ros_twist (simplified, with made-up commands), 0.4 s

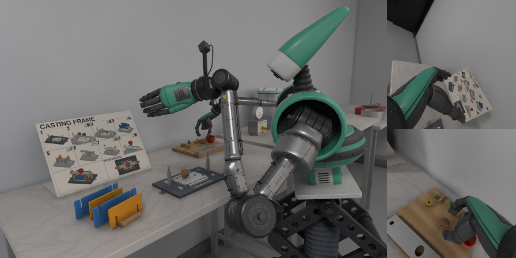R 546 -465 86, 4 26 -97, 97 -26 -3, 46, tips 15 16 124, 24 77 126, 6 77 125, -10 40 66, -22 39 59. L 465 253 373, 68 -70 -23, -69 -71 14, 96, tips 15 12 123, 21 -106 124, 4 -106 125, -13 -107 122, -28 -104 102. Base. Camera 114 1027 455, 31 -93 -21, -95 -30 -4

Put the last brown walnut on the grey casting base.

right_twist: {linear: {x: -0.002, y: 0.002, z: -0.001}, angular: {x: 0.00, y: 0.00, z: -0.28}}
right_gripper: {position: 0.046}
right_thumb: {thumb_x: 0.000, thumb_y: 0.000, thumb_z: 0.000}
right_index: {index_x: 0.000, index_y: 0.000, index_z: 0.000}
right_middle: {middle_x: 0.000, middle_y: 0.000, middle_z: 0.000}
right_ring: {ring_x: 0.000, ring_y: 0.000, ring_z: 0.000}
right_little: {little_x: 0.000, little_y: 0.000, little_z: 0.000}
left_twist: {linear: {x: 0.000, y: 0.000, z: 0.000}, angular: {x: 0.00, y: 0.00, z: 0.00}}
left_gripper: {position: 0.096}
left_thumb: {thumb_x: 0.000, thumb_y: 0.000, thumb_z: 0.000}
left_index: {index_x: 0.000, index_y: 0.000, index_z: 0.000}
left_middle: {middle_x: 0.000, middle_y: 0.000, middle_z: 0.000}
left_ring: {ring_x: 0.000, ring_y: 0.000, ring_z: 0.000}
left_little: {little_x: 0.000, little_y: 0.000, little_z: 0.000}
cmd_vel: {linear: {x: 0.000, y: 0.000}, angular: {z: 0.000}}
